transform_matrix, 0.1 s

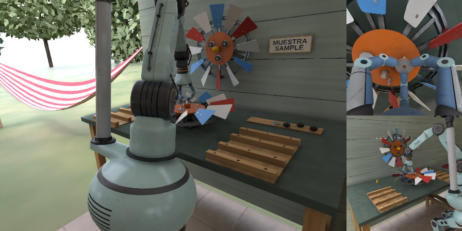R 404 245 110, 0 1 -100, 100 0 0, 31, tips 0 -24 132, 20 11 132, -20 11 132. Base. Camera -472 -474 390, 70 64 -31, 66 -75 -6
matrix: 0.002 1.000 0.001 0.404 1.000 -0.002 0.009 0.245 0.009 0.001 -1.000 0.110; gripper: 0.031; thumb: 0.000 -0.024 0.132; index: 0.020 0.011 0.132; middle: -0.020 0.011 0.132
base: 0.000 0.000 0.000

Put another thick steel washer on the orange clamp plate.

matrix: 0.002 1.000 0.003 0.404 1.000 -0.002 0.010 0.245 0.010 0.003 -1.000 0.100; gripper: 0.016; thumb: 0.000 -0.012 0.125; index: 0.005 0.002 0.121; middle: -0.006 0.002 0.122
